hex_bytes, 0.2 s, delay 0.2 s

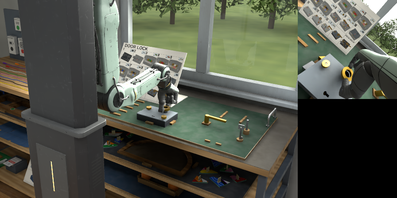R 90 677 1568, 1 100 1, 43 -1 90, 24, tips 23 26 129, 22 85 130, 8 54 76, -13 52 68. Base. Camera 735, 0 37 93, 100 -1 0

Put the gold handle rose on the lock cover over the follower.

7FF80182C800800800EC0800800800800800800800800800800800800800800800
